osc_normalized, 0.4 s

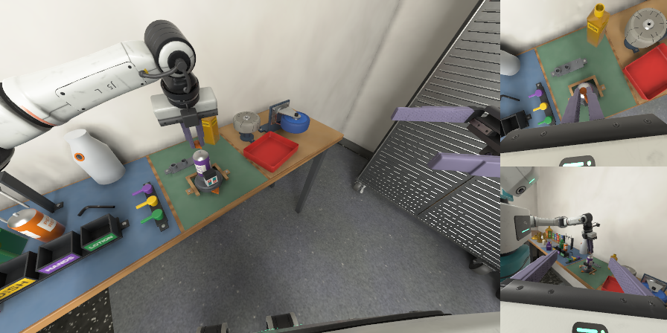R 353 -320 317, 30 95 -7, 95 -30 0, 128. L 567 103 176, 33 9 -94, 28 -96 1, 16. Camera 150 -9 479, 70 -8 -71, -12 -99 0

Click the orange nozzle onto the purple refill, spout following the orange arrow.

[0.000, 0.000, 0.000, 0.000, 0.000, 0.000, -1.00, -0.002, -0.003, -0.011, 0.000, 0.000, 0.000, 1.00]
